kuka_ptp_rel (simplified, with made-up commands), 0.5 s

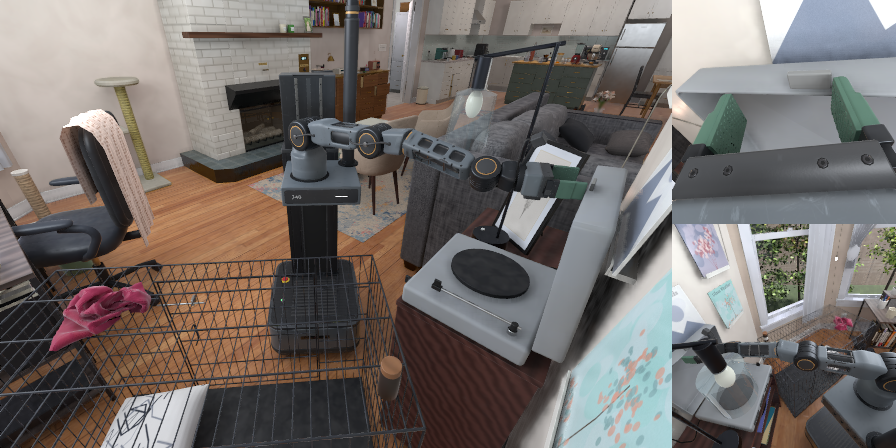R joints -45 77 22 127 21 52, 612 623 404, 47 88 7, 88 -47 0, 85. Torso joints 535. Camera 1230 42 690, -85 5 -53, 5 100 1

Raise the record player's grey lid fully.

PTP_REL {A1 2.06, A2 -21.25, A3 40.35, A4 18.73, A5 15.84, A6 -22.22}
GRIP(93.6)
